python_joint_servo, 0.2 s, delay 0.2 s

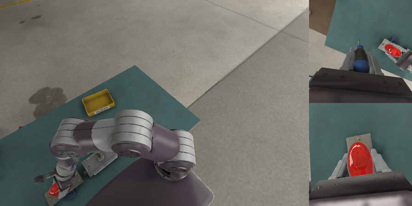R joints -46 47 47 65 104 24 36, 346 232 57, 1 58 -81, 100 0 1, 56. L joints 45 13 26 103 4 37 149, 326 442 255, 5 -1 -100, 30 -96 2, 30. Torso joints 872. Base. Camera -2 -43 858, 43 -38 -82, -66 -75 0
right.servo_j([-0.797, 0.816, 0.822, 1.132, 1.822, 0.426, 0.620])
right.gripper.move(0.056)
left.servo_j([0.785, 0.224, 0.462, 1.790, 0.069, 0.638, 2.602])
left.gripper.move(0.030)
torso.move(0.872)
base.move(0.000, 0.000, 0.000)

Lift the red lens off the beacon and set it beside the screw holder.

right.servo_j([-0.792, 0.888, 0.776, 1.112, 1.778, 0.430, 0.669])
right.gripper.move(0.080)
left.servo_j([0.786, 0.225, 0.462, 1.789, 0.069, 0.640, 2.601])
left.gripper.move(0.021)
